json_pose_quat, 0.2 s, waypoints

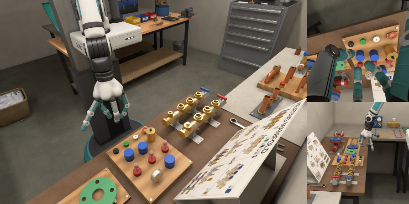R 502 -176 142, 18 -8 -98, 90 41 13, 29, tips 0 -23 146, 112 -36 130, 13 18 146, -13 18 146, -112 -36 130. Base. Camera 993 -357 585, -63 47 -61, 63 78 -5
{"arm": {"position": [0.502, -0.176, 0.142], "rotation": [0.096, 0.541, 0.836, 0.017], "gripper": 0.029, "thumb": [0.000, -0.023, 0.146], "index": [0.112, -0.036, 0.130], "middle": [0.013, 0.018, 0.146], "ring": [-0.013, 0.018, 0.146], "little": [-0.112, -0.036, 0.130]}, "base": [0.000, 0.000, 0.000]}

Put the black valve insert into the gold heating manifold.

{"arm": {"position": [0.518, -0.182, 0.146], "rotation": [0.126, 0.539, 0.832, 0.025], "gripper": 0.033, "thumb": [0.000, -0.024, 0.146], "index": [0.113, -0.037, 0.129], "middle": [0.014, 0.020, 0.146], "ring": [-0.015, 0.020, 0.146], "little": [-0.113, -0.037, 0.129]}, "base": [0.001, 0.000, 0.000]}
